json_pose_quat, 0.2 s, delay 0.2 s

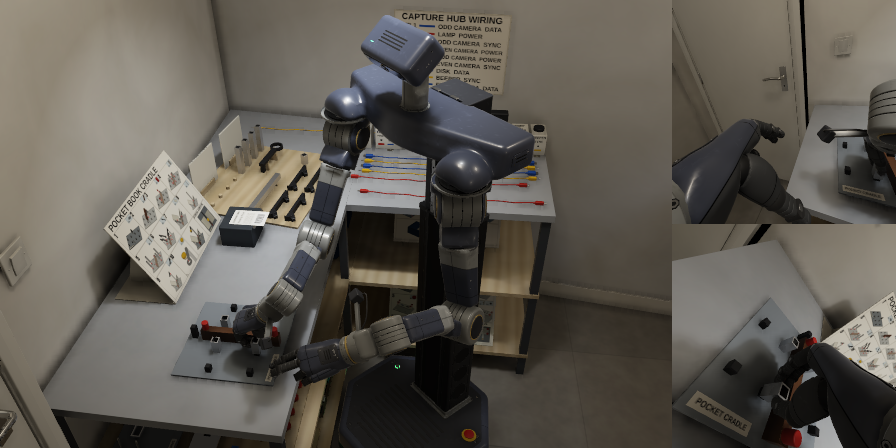R 496 -71 55, -20 -17 -97, 70 -72 -2, 15, tips 15 31 124, 23 61 125, 6 61 125, -10 43 56, -22 42 51. L 502 175 198, 15 -58 -80, -95 15 -28, 96, tips 15 12 123, 23 -106 124, 6 -106 125, -10 -40 66, -21 -39 60. Base. Camera 925 1011 1260, -44 -67 -60, -82 57 -5
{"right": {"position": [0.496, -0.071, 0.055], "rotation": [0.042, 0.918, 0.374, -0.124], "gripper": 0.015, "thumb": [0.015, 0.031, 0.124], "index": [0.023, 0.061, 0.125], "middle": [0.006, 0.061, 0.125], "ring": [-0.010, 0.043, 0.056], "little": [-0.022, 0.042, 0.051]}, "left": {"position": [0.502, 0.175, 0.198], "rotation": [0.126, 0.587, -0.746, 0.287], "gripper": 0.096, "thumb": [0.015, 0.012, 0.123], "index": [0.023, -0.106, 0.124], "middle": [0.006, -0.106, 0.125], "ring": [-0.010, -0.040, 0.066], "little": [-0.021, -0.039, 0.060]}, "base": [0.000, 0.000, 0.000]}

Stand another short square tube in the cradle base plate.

{"right": {"position": [0.496, -0.071, 0.046], "gripper": 0.001, "thumb": [0.017, 0.046, 0.119], "index": [0.023, 0.052, 0.122], "middle": [0.005, 0.054, 0.123], "ring": [-0.010, 0.043, 0.055], "little": [-0.021, 0.042, 0.051]}, "left": {"rotation": [0.126, 0.587, -0.747, 0.286], "ring": [-0.010, -0.041, 0.066], "little": [-0.021, -0.039, 0.061]}}
